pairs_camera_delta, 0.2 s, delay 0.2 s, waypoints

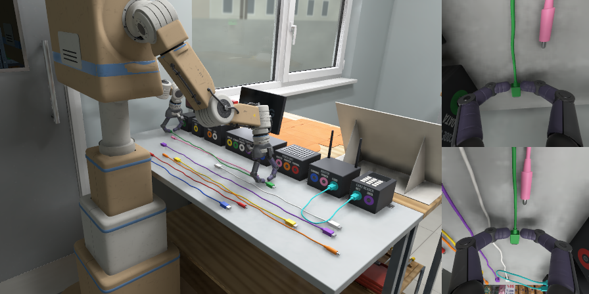R 167 130 1246, 14 98 15, 80 -20 56, 14, tips 0 -16 130, 0 15 131. L -256 -78 1762, -19 82 54, -80 19 -57, 15, tips 0 16 130, 0 -16 130. Base. Camera 1373, 2 -93 -36

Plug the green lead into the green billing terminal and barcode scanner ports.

R: position x=+0 y=+9 z=+3 rotation rx=+0.2 ry=-0.1 rz=+0.0 grip=-1 thumb thumb_x=+0 thumb_y=+0 thumb_z=+0 index index_x=+0 index_y=+0 index_z=+0 | L: position x=+0 y=+9 z=+3 rotation rx=+0.1 ry=+0.4 rz=-0.1 grip=+1 thumb thumb_x=+0 thumb_y=+0 thumb_z=+0 index index_x=+0 index_y=+0 index_z=+0 | base forward=+0 left=+1 turn_left=+0.0
